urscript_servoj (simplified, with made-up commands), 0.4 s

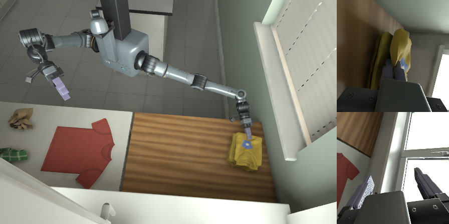R joints 116 8 -58 58 -71 13 -1, 576 121 1295, 33 82 -47, 17 44 88, 93. L joints -42 60 106 26 -63 3 93, 86 996 833, 73 58 -37, 40 8 91, 8. Torso joints 227. Base. Camera 904 759 2093, -49 -21 -84, -46 89 5
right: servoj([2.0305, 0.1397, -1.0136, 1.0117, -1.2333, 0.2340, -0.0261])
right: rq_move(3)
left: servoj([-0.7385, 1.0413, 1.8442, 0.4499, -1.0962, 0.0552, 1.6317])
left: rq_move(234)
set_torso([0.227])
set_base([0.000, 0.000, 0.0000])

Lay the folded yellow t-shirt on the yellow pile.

left: servoj([-0.7387, 1.0405, 1.8458, 0.4536, -1.0970, 0.0531, 1.6338])
left: rq_move(184)
